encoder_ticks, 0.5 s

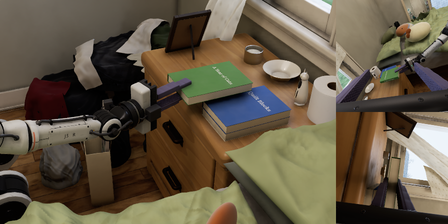R joints 12 16 -25 67 14 18 96, 644 -165 78, 95 31 0, 0 0 100, 23. L joints 23 38 6 111 -77 81 -63, 469 168 384, 30 -91 -28, -91 -19 -37, 128. Torso joints 202. Camera 198 -1081 717, 32 75 -58, 92 -39 1
2179,2230,1762,2812,2213,2248,3136,23,2310,2477,2119,3310,1173,2972,1332,128,202

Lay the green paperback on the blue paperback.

2236,2340,1722,2719,2198,2336,3279,0,2311,2478,2119,3310,1173,2972,1333,128,201
